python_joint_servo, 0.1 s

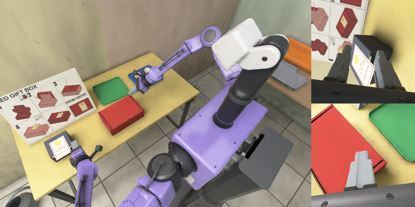R joints 122 15 34 100 -13 1 137, 576 2 144, 42 57 -70, 81 -59 0, 0. L joints 68 100 77 122 -35 22 18, 497 415 120, 90 -9 -43, -43 2 -90, 41. Torso joints 754. Base. Camera 7 381 940, 41 -44 -80, -69 -72 4
right.servo_j([2.121, 0.257, 0.590, 1.740, -0.225, 0.015, 2.393])
right.gripper.move(0.000)
left.servo_j([1.185, 1.746, 1.337, 2.138, -0.613, 0.387, 0.315])
left.gripper.move(0.041)
torso.move(0.754)
base.move(0.000, 0.000, 0.000)

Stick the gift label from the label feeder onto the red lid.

right.servo_j([2.120, 0.255, 0.590, 1.738, -0.217, 0.014, 2.385])
left.servo_j([1.453, 1.811, 0.970, 1.989, -1.420, 0.419, 1.001])
left.gripper.move(0.036)
